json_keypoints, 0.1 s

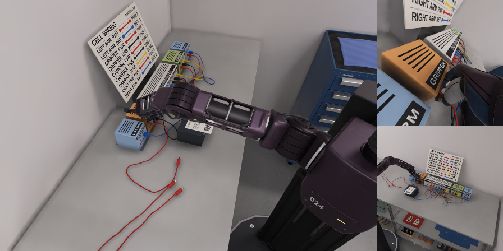R 162 -712 54, 4 -5 -100, -84 -54 -1, 5, tips 6 28 104, 18 45 106, 8 47 105, -8 36 47, -19 35 42. Base. Camera 548 -50 831, -46 -50 -73, -74 68 0
{"arm": {"points": [157.1, -705.3, 173.8, 172.5, -704.7, 54.1, 151.2, -718.4, 53.9], "thumb": [5.7, 28.0, 104.0], "index": [18.3, 45.3, 105.5], "middle": [8.2, 46.6, 105.1], "ring": [-8.3, 36.4, 46.7], "little": [-18.6, 35.0, 42.4]}, "base": [0.0, 0.0, 0.000]}

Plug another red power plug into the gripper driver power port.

{"arm": {"points": [166.2, -708.4, 173.5, 179.9, -709.6, 53.8, 163.2, -720.6, 53.7], "thumb": [15.4, 55.8, 92.3], "index": [16.5, 30.9, 98.7], "middle": [4.2, 34.6, 99.1], "ring": [-8.3, 36.6, 46.5], "little": [-18.1, 35.0, 43.2]}, "base": [-0.2, -0.2, 0.000]}
